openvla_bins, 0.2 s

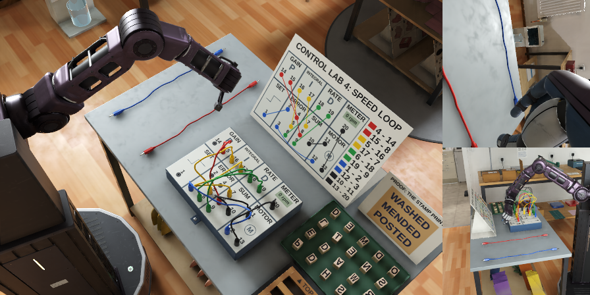R 15 -194 1341, 46 11 88, -75 -48 45, 13, tips 12 21 105, 13 58 105, 5 37 62, -8 34 55, -18 33 50. Base. Camera 1170, 1 -53 -85

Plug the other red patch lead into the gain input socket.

156 107 154 149 144 137 43 128 128 128 128 128 128 128 128 128 128 128 128 128 128 128 128 128 128
